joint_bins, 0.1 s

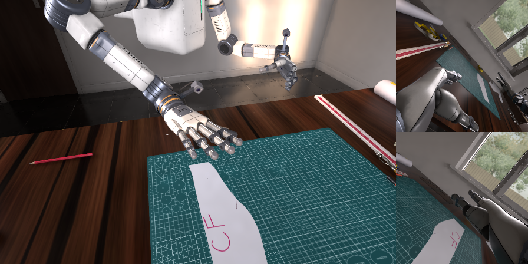R joints -3 92 -44 110 144 50 -45, 435 -451 104, 55 -22 -81, 74 -32 59, 49, tips 69 88 87, 35 146 93, 6 157 97, -23 147 95, -49 124 82. L joints 8 17 -1 85 98 -71 5, 416 56 115, -30 -95 -11, -95 29 7, 96, tips 15 12 123, 21 -106 124, 4 -106 125, -13 -107 122, -28 -104 102. Torso joints 541. Camera 621 -765 447, -46 66 -59, 84 55 -3

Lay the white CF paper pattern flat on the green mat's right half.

128 133 126 132 128 131 131 130 128 128 128 128 128 128 128 128 128 128 128 128 128 128 128 128 128 128 128 128 128 128 255 128 128 128 128 128 128 128 128 128 128 128 128 128 128 128 128
